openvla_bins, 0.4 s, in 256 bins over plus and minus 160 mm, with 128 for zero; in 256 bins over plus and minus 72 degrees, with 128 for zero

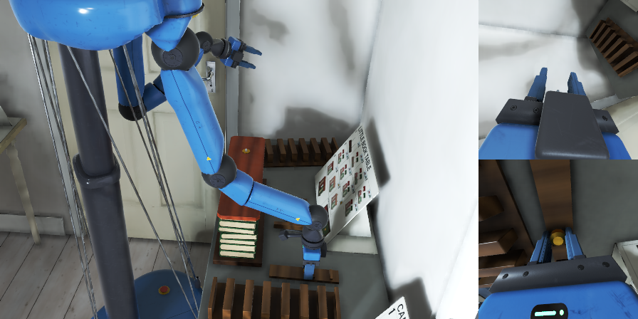R 217 352 1584, -2 82 57, 7 -56 82, 30. L 56 -367 1834, 81 14 57, -40 84 37, 43. Base. Camera 1209, 2 -82 -57

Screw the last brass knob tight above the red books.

128 127 127 128 128 128 59 128 128 128 128 128 128 117 128 128 128
